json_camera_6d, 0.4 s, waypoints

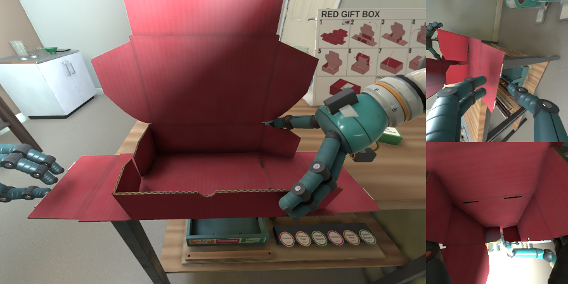R 96 27 284, -77 47 42, -7 60 -80, 126, tips 0 -94 132, 12 95 133, -12 94 134. L -298 72 302, 77 39 50, -61 70 38, 36, tips 0 27 146, 12 -26 147, -12 -26 147. Base. Head -4 37. Camera 254, 0 -80 -60
{"right": {"position": [0.096, 0.027, 0.284], "rotation": [0.631, 0.648, 0.427, -0.073, 0.598, -0.798], "gripper": 0.126, "thumb": [0.000, -0.094, 0.132], "index": [0.012, 0.095, 0.133], "middle": [-0.012, 0.094, 0.134]}, "left": {"position": [-0.298, 0.072, 0.302], "rotation": [0.202, 0.596, -0.778, -0.605, 0.700, 0.379], "gripper": 0.036, "thumb": [0.000, 0.027, 0.146], "index": [0.012, -0.026, 0.147], "middle": [-0.012, -0.026, 0.147]}, "base": [0.000, 0.000, 0.000], "head": [-0.070, 0.646]}

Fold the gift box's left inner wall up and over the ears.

{"right": {"position": [0.095, 0.029, 0.286], "rotation": [0.628, 0.652, 0.425, -0.069, 0.590, -0.804], "gripper": 0.126, "thumb": [0.000, -0.092, 0.135], "index": [0.012, 0.092, 0.135], "middle": [-0.012, 0.094, 0.134]}, "left": {"position": [-0.261, 0.066, 0.302], "rotation": [0.202, 0.597, -0.776, -0.607, 0.698, 0.379], "gripper": 0.035, "thumb": [0.000, 0.027, 0.146], "index": [0.012, -0.026, 0.147], "middle": [-0.012, -0.026, 0.147]}, "base": [0.000, 0.000, 0.000], "head": [-0.070, 0.646]}
